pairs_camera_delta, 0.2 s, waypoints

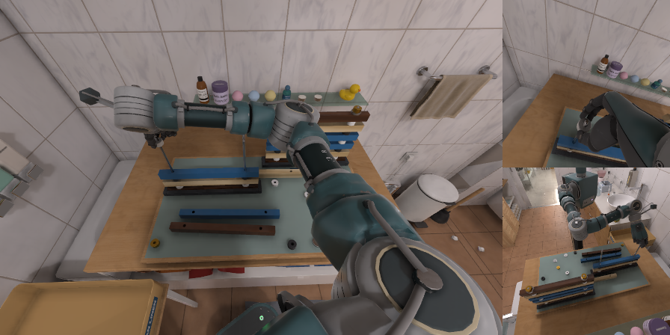R -283 -81 569, -34 57 75, 15 -76 64, 21, tips 15 29 124, 24 64 125, 6 67 124, -10 42 57, -21 41 52. Base. Head -32 50. Camera 1516, 0 -65 -76

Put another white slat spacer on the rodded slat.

position x=+0 y=+31 z=+36 rotation rx=+0.0 ry=-0.1 rz=+0.0 grip=-15 thumb thumb_x=+1 thumb_y=+7 thumb_z=-2 index index_x=-1 index_y=-3 index_z=-1 middle middle_x=+0 middle_y=-2 middle_z=-1 ring ring_x=+0 ring_y=-1 ring_z=+1 little little_x=+1 little_y=+0 little_z=+1
